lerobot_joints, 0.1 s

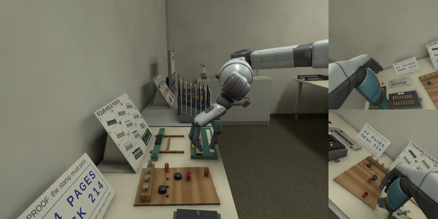R joints 109 60 -98 126 42 -70 78, 657 -200 119, 1 0 -100, 100 -2 1, 25, tips 21 35 153, 34 81 154, 9 81 154. L joints 136 41 -72 100 76 -103 61, 725 149 589, 0 0 -100, -99 -12 0, 119, tips 22 14 152, 30 -130 154, 6 -130 154. Torso joints 451. Camera 868 541 479, -7 -96 -26, -100 8 -4
{"right_j1.pos": 109.3, "right_j2.pos": 59.6, "right_j3.pos": -97.7, "right_j4.pos": 125.8, "right_j5.pos": 42.2, "right_j6.pos": -70.1, "right_j7.pos": 78.0, "right_grip.pos": 21, "right_thumb_x.pos": 21.3, "right_thumb_y.pos": 35.2, "right_thumb_z.pos": 153.3, "right_index_x.pos": 33.9, "right_index_y.pos": 80.9, "right_index_z.pos": 154.3, "right_middle_x.pos": 9.1, "right_middle_y.pos": 80.6, "right_middle_z.pos": 154.2, "left_j1.pos": 136.4, "left_j2.pos": 40.7, "left_j3.pos": -71.7, "left_j4.pos": 99.6, "left_j5.pos": 76.4, "left_j6.pos": -102.6, "left_j7.pos": 60.8, "left_grip.pos": 100, "left_thumb_x.pos": 21.5, "left_thumb_y.pos": 13.6, "left_thumb_z.pos": 151.9, "left_index_x.pos": 29.9, "left_index_y.pos": -129.6, "left_index_z.pos": 153.6, "left_middle_x.pos": 5.8, "left_middle_y.pos": -130.1, "left_middle_z.pos": 154.5, "t1.pos": 450.6}

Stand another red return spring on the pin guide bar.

{"right_j1.pos": 107.0, "right_j2.pos": 55.5, "right_j3.pos": -98.6, "right_j4.pos": 124.5, "right_j5.pos": 38.7, "right_j6.pos": -71.0, "right_j7.pos": 81.6, "right_grip.pos": 21, "right_thumb_x.pos": 21.5, "right_thumb_y.pos": 34.7, "right_thumb_z.pos": 153.2, "right_index_x.pos": 33.9, "right_index_y.pos": 81.0, "right_index_z.pos": 154.3, "right_middle_x.pos": 9.1, "right_middle_y.pos": 80.4, "right_middle_z.pos": 154.2, "left_j1.pos": 136.4, "left_j2.pos": 40.7, "left_j3.pos": -71.7, "left_j4.pos": 99.7, "left_j5.pos": 76.5, "left_j6.pos": -102.6, "left_j7.pos": 60.9, "left_grip.pos": 100, "left_thumb_x.pos": 21.5, "left_thumb_y.pos": 13.6, "left_thumb_z.pos": 151.9, "left_index_x.pos": 29.9, "left_index_y.pos": -129.6, "left_index_z.pos": 153.6, "left_middle_x.pos": 5.8, "left_middle_y.pos": -130.1, "left_middle_z.pos": 154.5, "t1.pos": 450.8}
